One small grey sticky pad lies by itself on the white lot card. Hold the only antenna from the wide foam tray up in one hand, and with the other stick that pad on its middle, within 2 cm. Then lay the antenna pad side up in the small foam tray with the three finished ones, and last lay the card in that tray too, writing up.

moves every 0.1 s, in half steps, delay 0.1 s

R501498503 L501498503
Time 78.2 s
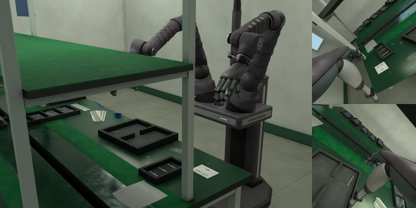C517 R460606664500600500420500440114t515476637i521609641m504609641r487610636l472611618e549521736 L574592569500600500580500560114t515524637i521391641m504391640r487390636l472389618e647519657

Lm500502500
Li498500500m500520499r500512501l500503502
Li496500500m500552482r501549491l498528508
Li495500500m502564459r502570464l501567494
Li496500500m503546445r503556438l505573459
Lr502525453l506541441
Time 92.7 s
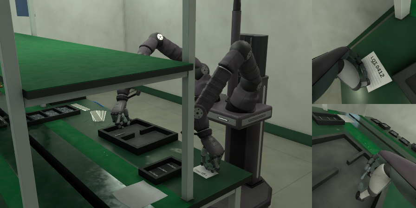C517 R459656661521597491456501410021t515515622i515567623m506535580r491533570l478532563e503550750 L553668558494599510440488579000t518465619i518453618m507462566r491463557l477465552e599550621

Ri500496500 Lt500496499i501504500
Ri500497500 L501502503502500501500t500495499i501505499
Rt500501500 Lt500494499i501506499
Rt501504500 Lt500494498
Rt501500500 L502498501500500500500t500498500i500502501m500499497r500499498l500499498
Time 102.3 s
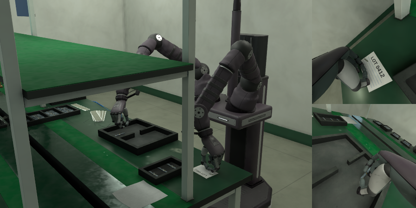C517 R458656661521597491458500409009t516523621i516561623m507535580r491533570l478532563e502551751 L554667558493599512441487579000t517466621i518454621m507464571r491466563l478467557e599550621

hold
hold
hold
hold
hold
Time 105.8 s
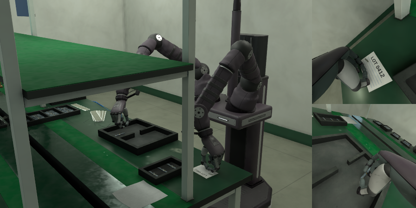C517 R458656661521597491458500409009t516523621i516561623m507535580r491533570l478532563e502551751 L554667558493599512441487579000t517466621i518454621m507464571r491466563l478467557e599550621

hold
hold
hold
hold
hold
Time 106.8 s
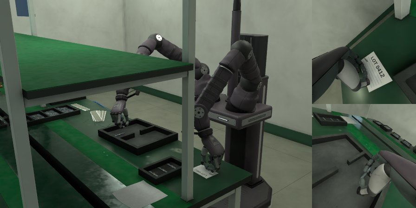C517 R458656661521597491458500409009t516523621i516561623m507535580r491533570l478532563e502551751 L554667558493599512441487579000t517466621i518454621m507464571r491466563l478467557e599550621

hold
hold
hold
hold
hold
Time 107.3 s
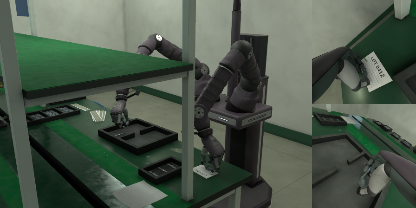C517 R458656661521597491458500409009t516523621i516561623m507535580r491533570l478532563e502551751 L554667558493599512441487579000t517466621i518454621m507464571r491466563l478467557e599550621

hold
hold
hold
hold
hold
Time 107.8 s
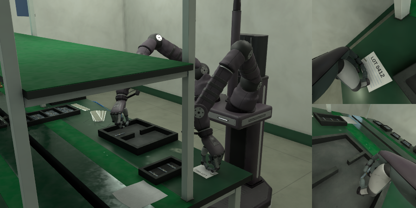C517 R458656661521597491458500409009t516523621i516561623m507535580r491533570l478532563e502551751 L554667558493599512441487579000t517466621i518454621m507464571r491466563l478467557e599550621

hold
hold
hold
hold
hold
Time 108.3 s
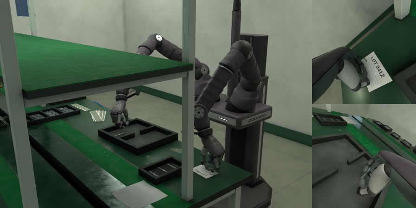C517 R458656661521597491458501409009t516523621i516561623m507535580r491533570l478532563e502551751 L554667558493599512441487579000t517466621i518454621m507464571r491466563l478467557e599550621

hold
hold
hold
hold
hold
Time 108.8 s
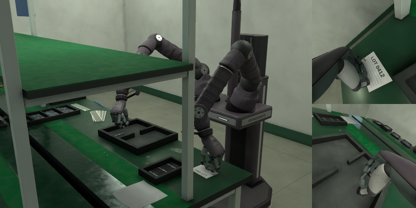C517 R458656661521597491458500409009t516523621i516561623m507535580r491533570l478532563e502551751 L554667558493599512441487579000t517466621i518454621m507464571r491466563l478467557e599550621

hold
L499494502
L502490501t500501500i500498501m500500502r500500502l500500501
L503484497498496499500t500506500i499492501m500501504r500501504l500501503
L505480491497492497500t499510501i498487501m500502505r500502506l500501505
L508482484495486496500t499511502i498487500m499502505r500501505l500501505
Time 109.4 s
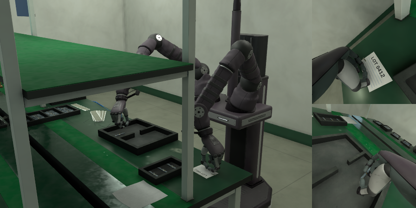C517 R458656661521597491458501409009t516523621i516561623m507535580r491533570l478532563e502551751 L554666557494599511440487579000t517470621i517448622m507465575r491467566l478468559e599550621

L508488477494484494500t499506500m499500503
L512494472492480493500i500497500m500499503
L512496472490480492500m500499502
L513498471490478492500
L512496472490480492500
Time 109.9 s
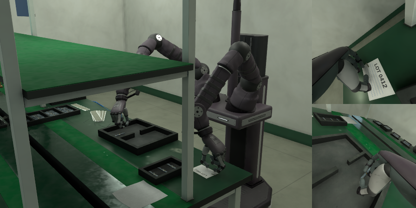C517 R458656661521597491458501409009t516523621i516561623m507535580r491533570l478532563e502551751 L556664552497600506430494571011t516478621i516438623m507465580r491467570l478468563e596553621

L511498476492482493500
L509498482496486494500
L508498490497492497500
hold
hold
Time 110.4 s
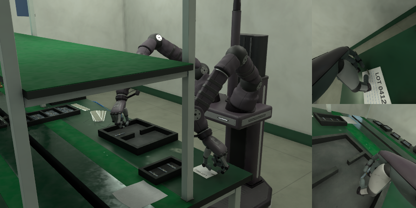C517 R458656661521597491458501409009t516523621i516561623m507535580r491533570l478532563e502551751 L558664548501600502423499564011t516478621i516438623m506465580r491467570l478468563e594556620

hold
L497504501
L495508502500498500500
L495512502
L497512501
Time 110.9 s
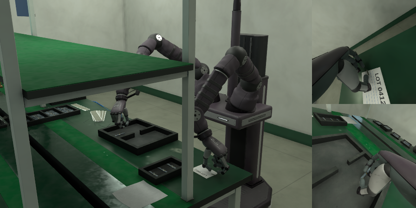C517 R458656661521597491458501409009t516523621i516561623m507535580r491533570l478532563e502551751 L557666548501600501422500563011t516478621i516438623m506465580r491467570l478468563e593557620

L500512500
L502508501
L502506501
L502504501
hold
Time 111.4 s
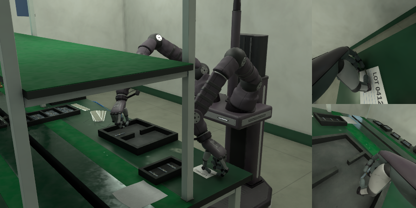C517 R458656661521597491458501409009t516523621i516561623m507535580r491533570l478532563e502551751 L557668547501600501422500563011t516478621i516438623m506465580r491467570l478468563e592558619

hold
hold
Lt500501500
hold
Lt500501501
hold
L503498503
L503500503
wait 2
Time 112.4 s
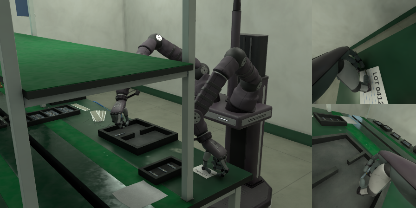C517 R458656661521597491458500409009t516523621i516561623m507535580r491533570l478532563e502551751 L557668548501600502422500563012t516478622i516438623m506465580r491467570l478468563e592558619

Lt501495500i500505500
hold
Li500505500
Li501505500
Li501505500
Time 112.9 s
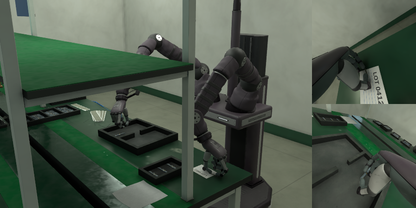C517 R458656661521597491458501409009t516523621i516561623m507535580r491533570l478532563e502551751 L557668548501600502422500563004t516473621i516443623m506465580r491467570l478468563e592558619

Lt500498501i501505500
Lt500501500i500501499
Lt500499499i500503498m500500498r500500498l500500498
Lm500500496r500500496l500500497
Lt500498500m500500496l500500497
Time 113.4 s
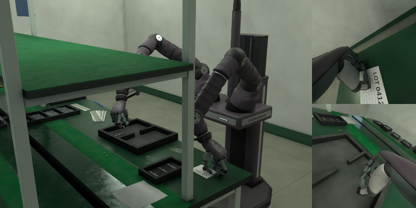C517 R458656661521597491458501409009t516523621i516561623m507535580r491533570l478532563e502551751 L557668548501600502422500563002t516473621i517446623m507465577r491467568l478468561e592558619

Lm500500496r500499496l500499497
Li501503499m500500496r500499496l500499497
hold
Li501504498m500499497r500499498l500499497
hold
